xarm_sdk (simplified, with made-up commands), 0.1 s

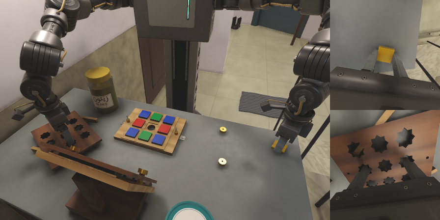R 685 -242 31, 0 -1 -100, -48 -87 0, 88. L 527 477 17, 0 0 -100, -90 43 0, 37. Base. Camera 1011 251 517, -72 -25 -65, -29 96 -4
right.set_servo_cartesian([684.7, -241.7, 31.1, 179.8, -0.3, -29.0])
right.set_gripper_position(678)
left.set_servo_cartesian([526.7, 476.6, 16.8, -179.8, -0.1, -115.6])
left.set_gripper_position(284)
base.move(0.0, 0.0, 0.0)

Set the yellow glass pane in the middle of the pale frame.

right.set_servo_cartesian([684.7, -241.8, 31.0, 179.8, -0.3, -29.0])
left.set_servo_cartesian([527.5, 475.5, 32.6, -179.8, 0.0, -115.5])
left.set_gripper_position(206)
